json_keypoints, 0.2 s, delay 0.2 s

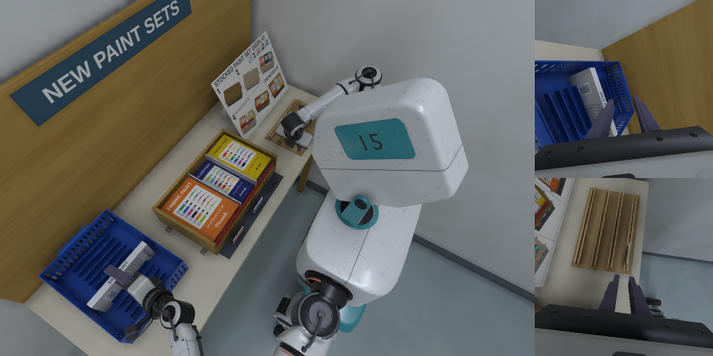R 352 -359 88, 0 -40 -92, -100 1 0, 22. L 559 394 192, 92 3 -40, 39 -16 90, 45. Base. Camera 136 373 1057, 21 -47 -85, -87 -49 5
{"right": {"points": [352.4, -311.2, 197.7, 373.0, -359.0, 87.6, 331.2, -358.5, 87.4]}, "left": {"points": [449.0, 390.7, 239.0, 572.0, 388.9, 221.0, 546.4, 399.3, 162.2]}, "base": [0.0, 0.0, 0.000]}

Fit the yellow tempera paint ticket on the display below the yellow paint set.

{"right": {"points": [351.6, -364.1, 192.6, 372.3, -413.0, 83.0, 330.5, -412.6, 82.9]}, "left": {"points": [449.0, 390.6, 239.2, 572.0, 388.9, 221.1, 546.4, 399.4, 162.4]}, "base": [-0.1, 0.0, 0.000]}
